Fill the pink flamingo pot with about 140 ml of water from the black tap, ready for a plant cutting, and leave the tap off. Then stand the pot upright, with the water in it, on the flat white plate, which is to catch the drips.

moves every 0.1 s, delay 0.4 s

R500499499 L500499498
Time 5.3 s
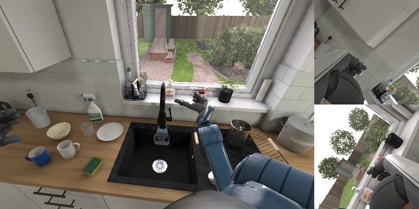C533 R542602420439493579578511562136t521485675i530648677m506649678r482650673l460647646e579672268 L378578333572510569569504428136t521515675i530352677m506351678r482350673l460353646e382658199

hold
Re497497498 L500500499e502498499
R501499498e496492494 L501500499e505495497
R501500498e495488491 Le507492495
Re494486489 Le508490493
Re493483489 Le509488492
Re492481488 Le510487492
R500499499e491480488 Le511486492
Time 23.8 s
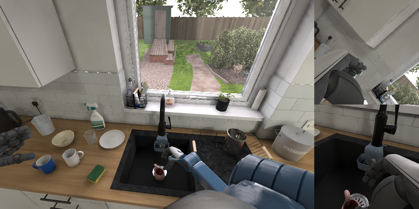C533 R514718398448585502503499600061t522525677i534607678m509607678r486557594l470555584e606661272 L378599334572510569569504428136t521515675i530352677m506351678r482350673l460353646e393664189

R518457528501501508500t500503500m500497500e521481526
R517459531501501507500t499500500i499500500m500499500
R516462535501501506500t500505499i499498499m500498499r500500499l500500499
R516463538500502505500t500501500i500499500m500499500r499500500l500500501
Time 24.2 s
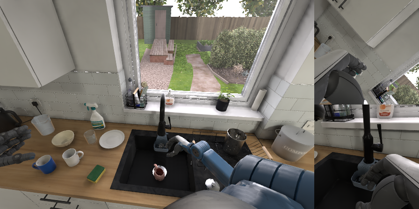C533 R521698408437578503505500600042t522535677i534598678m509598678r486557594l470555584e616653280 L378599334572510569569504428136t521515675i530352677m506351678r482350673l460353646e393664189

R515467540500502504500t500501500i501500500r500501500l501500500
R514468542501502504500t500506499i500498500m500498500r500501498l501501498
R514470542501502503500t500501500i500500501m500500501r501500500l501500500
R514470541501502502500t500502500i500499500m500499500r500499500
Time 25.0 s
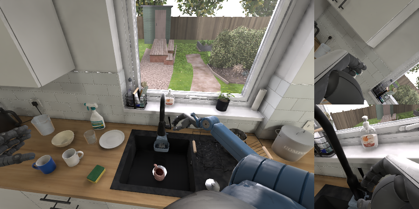C533 R533669441427568506508500600034t521539676i534595678m509595678r486557593l470555584e623640307 L378599333572510569569504428136t521515675i530352677m506351678r482350673l460353646e393664189

R495497512
R498498503
hold
hold
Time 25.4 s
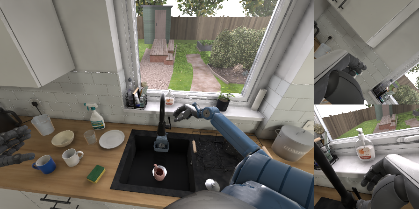C533 R534663454425566507509500600036t521538677i534595678m509595678r486557594l470555584e621637317 L378599333572510569569504428136t521515675i530352677m506351678r482350673l460353646e393664189

hold
hold
R499499498
R498499497
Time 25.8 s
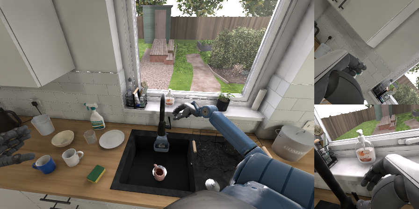C533 R534663455426567507510500600036t521538677i534595678m509595678r486557594l470555584e620637318 L378599333572510569569504428136t521515675i530352677m506351678r482350673l460353646e393664189

hold
hold
hold
R493504500t500503500i500499500m500499500
R485510503t500505500i500495500m500495500
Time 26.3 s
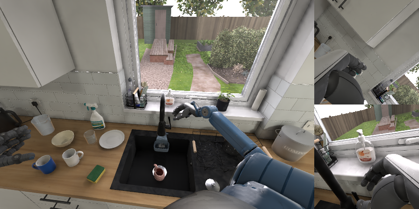C533 R533663455426567508510500600036t521538677i534595678m509595678r486557594l470555584e620637318 L378599333572510569569504428136t521515675i530352677m506351678r482350673l460353646e393664188

R480514504
R480513504i500495500m500496500
R483511503t500506498i500498499m500498499r500500499l500500499
R488507501t500501500i500499500m500499500r499500500l500500501
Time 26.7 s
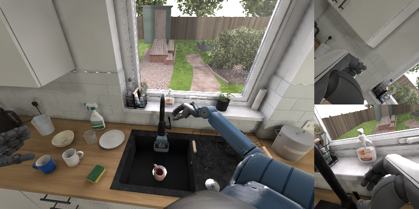C533 R530665456426567507510500600031t521541677i534594678m509594678r486557594l470555584e618638319 L378599333572510569569504428136t521515675i530352677m506351678r482350673l460353646e392664189

R494502500l500500501
Rr500500501
Rt500499500
Rt500502500i500499500m500499500
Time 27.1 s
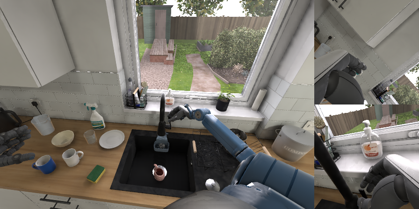C533 R524671457426567507510500600022t522546676i534589677m509589677r486557593l470555584e614641321 L378599333572510569569504428136t521515675i530352677m506351678r482350673l460353646e393664188

R500499498t500505500i500495500m500495500
hold
Rt500505500i500495500m500495500
Rt500505500i500495500m500495500
R500498498499500500500i500495500m500495500
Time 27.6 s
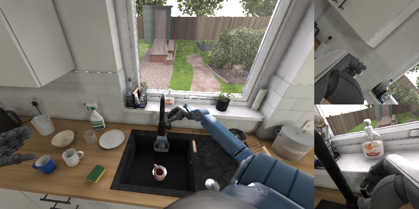C533 R523671458426567507510500600024t521544677i534589678m509589678r486557594l470555585e613642322 L378599333572510569569504428136t521515675i530352677m506351678r482350673l460353646e393664189

Rt500505500i500495500m500495500
Rt500505500i500495500m500495500
Rt500500499i500495500m500495500
Rt500502499i500499500m500500499l500500499
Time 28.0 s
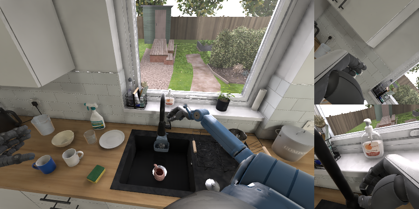C533 R523671458426567507510500600009t522551677i534582678m509582678r486557594l470555585e613642322 L378599333572510569569504428136t521515675i530352677m506351678r482350673l460353646e393664188

Rt501514495i498495497m500496497r500500498l500500498
Rt502527490i497489495m499490494r500500496l501500496
Rt504535485i496485493m499485492r500500496l501501496
Rr500500496l501501496
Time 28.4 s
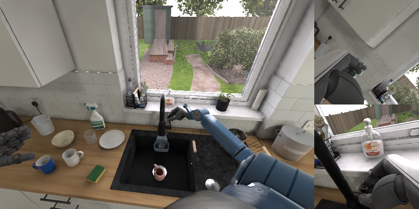C533 R523671457426567507510501600002t522553677i534577679m509576678r486557594l470555585e613641322 L378599333572510569569504428136t521515675i530352677m506351678r482350673l460353646e393664189

Rt504532487i497485494r500500496l501501496
Rr500500496
Rr500501496l500501497
R501498499501500501500r500501496l500501497
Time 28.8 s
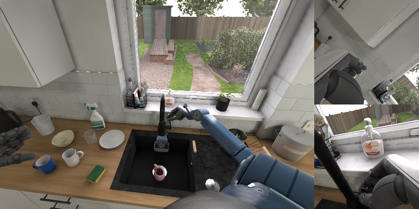C533 R523671457426567507510501600000t522557676i533576677m509576677r486557590l470556581e613641322 L378599333572510569569504428136t521515675i530352677m506351678r482350673l460353646e393664189

R505499498501500506500
R511500497502500512500r499501496l500501497
R514501497502501516500
R514502497502501516500
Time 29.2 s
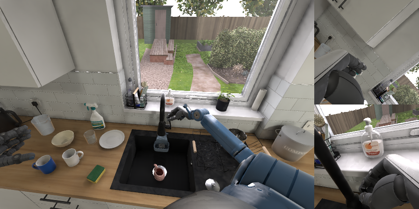C533 R523671457426567507510501600000t522557676i533577678m510576677r486557585l470557577e613641322 L378599333572510569569504428136t521515675i530352677m506351678r482350673l460353646e393664189

R509501498501500511500t503531486i497484493m498485492r500502499l500501499
hold
R500498499
Rr499502499
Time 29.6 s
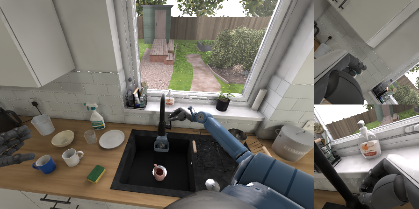C533 R527671457416553508510501600000t522557676i533577678m510576677r486558581l469558573e612646316 L378599333572510569569504428136t521515675i530352677m506351678r482350673l460353646e393664188

hold
hold
hold
R500498499501501500500
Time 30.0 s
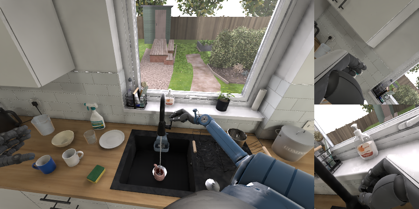C533 R528672457412547508509501600000t522557676i534576678m509576677r486560580l469559573e611647315 L378599333572510569569504428136t521515675i530352677m506351678r482350673l460353646e393664189

hold
hold
hold
hold
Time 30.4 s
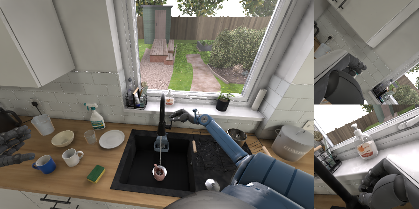C533 R528672457412548508510501600000t522557676i534576677m509576677r485561580l469560572e611647315 L378599333572510569569504428136t521515675i530352677m506351678r482350673l460353646e393664189

hold
hold
hold
hold
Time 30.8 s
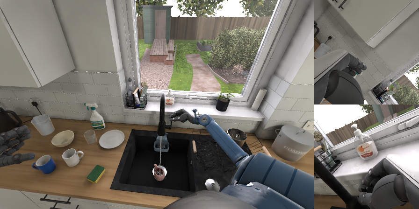C533 R528672457412548509510501599000t522557676i534576678m509576677r485561580l469560572e611647315 L378599333572510569569504428136t521515675i530352677m506351678r482350673l460353646e393664189

hold
hold
hold
hold
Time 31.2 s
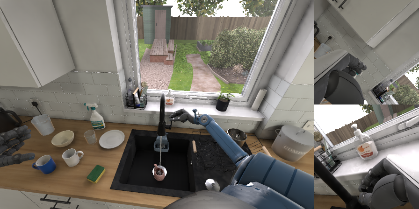C533 R528672457412548509510501599000t522557676i534576678m509576677r485561580l469560572e611647315 L378599333572510569569504428136t521515675i530352677m506351678r482350673l460353646e393664189

hold
hold
hold
Rt503530487
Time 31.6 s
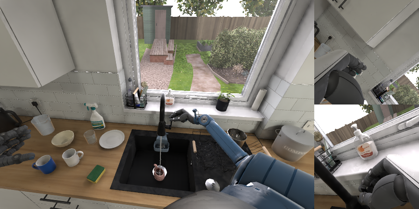C533 R528672457412548509510501599000t522557676i534576678m509576677r485561580l469560572e611647315 L378599333572510569569504428136t521515675i530352677m506351678r482350673l460353646e393664189

hold
R499497498500500499500e503496505
R494496499499500492500
R488494500499500486500
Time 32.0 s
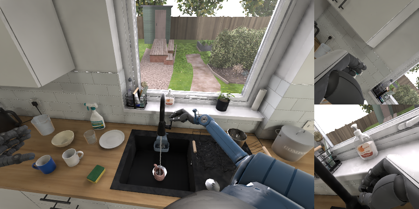C533 R528672457412548509510501599000t522557676i534576678m509576677r485561580l469560572e611647315 L378599333572510569569504428136t521515675i530352677m506351678r482350673l460353646e393664189

R485494500499500483500
R485495500499500483500
R487496500499500486500
R491497499500500491500
